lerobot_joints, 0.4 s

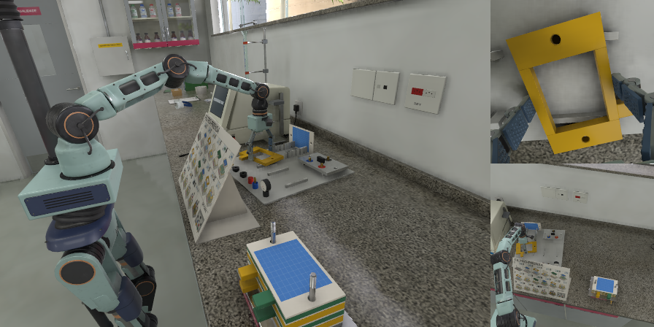R joints -29 69 -31 50 32 68 73, 669 196 35, -1 0 -100, -94 -35 1, 109. Torso joints 450. Base. Camera 268 -865 498, 27 87 -41, 95 -32 -7
{"j1.pos": -29.4, "j2.pos": 69.4, "j3.pos": -31.3, "j4.pos": 50.0, "j5.pos": 32.0, "j6.pos": 68.0, "j7.pos": 73.3, "grip.pos": 79, "t1.pos": 450.1, "forward.pos": 0.0, "left.pos": 0.0, "turn_left.pos": 0.0}

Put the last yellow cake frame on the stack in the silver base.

{"j1.pos": -27.3, "j2.pos": 65.1, "j3.pos": -31.1, "j4.pos": 50.0, "j5.pos": 30.6, "j6.pos": 73.4, "j7.pos": 70.4, "grip.pos": 71, "t1.pos": 450.2, "forward.pos": -0.1, "left.pos": 0.0, "turn_left.pos": 0.0}
